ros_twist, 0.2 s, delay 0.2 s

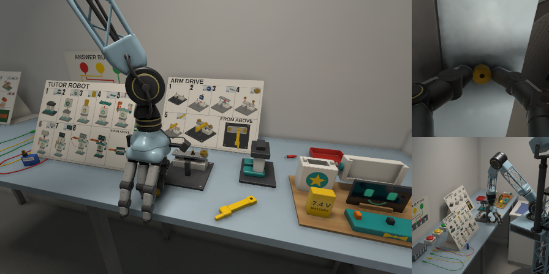R 534 -1 24, -5 -2 -100, -95 -30 5, 21, tips 0 -21 175, 30 94 176, 0 23 178, -30 94 177. Base. Camera 248 -341 369, 78 48 -41, 53 -85 0

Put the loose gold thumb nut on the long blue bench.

twist: {linear: {x: 0.000, y: 0.000, z: 0.000}, angular: {x: 0.00, y: 0.00, z: 0.00}}
gripper: {position: 0.033}
thumb: {thumb_x: 0.000, thumb_y: -0.032, thumb_z: 0.003}
index: {index_x: 0.000, index_y: 0.045, index_z: -0.022}
middle: {middle_x: 0.000, middle_y: 0.036, middle_z: 0.004}
ring: {ring_x: 0.000, ring_y: 0.050, ring_z: -0.028}
cmd_vel: {linear: {x: 0.000, y: 0.000}, angular: {z: 0.00}}
